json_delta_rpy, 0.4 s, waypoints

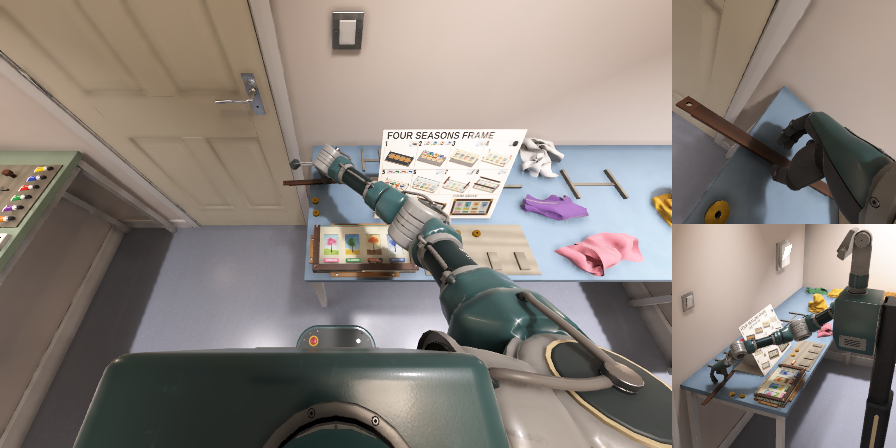R 684 42 815, 1 0 -100, 100 6 1, 32, tips 15 23 124, 24 70 125, 6 70 125, -10 40 66, -21 39 59. Base. Head 0 62. Camera 119 -2 1494, 47 0 -88, 0 -100 0

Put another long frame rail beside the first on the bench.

{"arm": {"position": {"x": -8.1, "y": -3.1, "z": 32.8}, "thumb": {"thumb_x": -0.2, "thumb_y": 0.0, "thumb_z": 0.1}, "index": {"index_x": 0.0, "index_y": -0.2, "index_z": 0.4}, "middle": {"middle_x": 0.4, "middle_y": 0.7, "middle_z": 0.6}, "ring": {"ring_x": -0.1, "ring_y": 0.1, "ring_z": 0.1}, "little": {"little_x": 0.1, "little_y": 0.1, "little_z": 0.3}}}
